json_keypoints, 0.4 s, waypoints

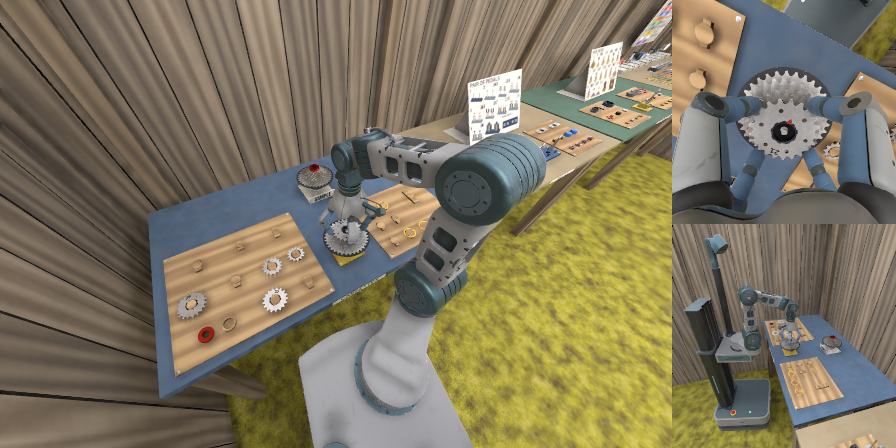R 438 -28 115, 0 0 -100, 16 99 0, 83, tips 0 -51 157, 51 0 157, 0 51 157, -51 0 157. Base. Camera 14 140 673, 62 -19 -76, -30 -95 0
{"arm": {"points": [437.8, -28.0, 234.7, 430.3, -78.5, 114.6, 446.3, 23.1, 114.9], "thumb": [0.0, -50.9, 157.4], "index": [50.8, 0.0, 157.0], "middle": [0.0, 50.9, 157.2], "ring": [-51.0, 0.0, 157.1]}, "base": [0.0, 0.0, 0.000]}

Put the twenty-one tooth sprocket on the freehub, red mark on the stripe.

{"arm": {"points": [437.8, -28.0, 230.9, 431.5, -71.3, 110.7, 445.2, 15.8, 111.0], "thumb": [0.0, -45.9, 156.2], "index": [42.9, 2.0, 156.0], "middle": [0.0, 43.2, 156.2], "ring": [-44.0, 2.0, 156.1]}}
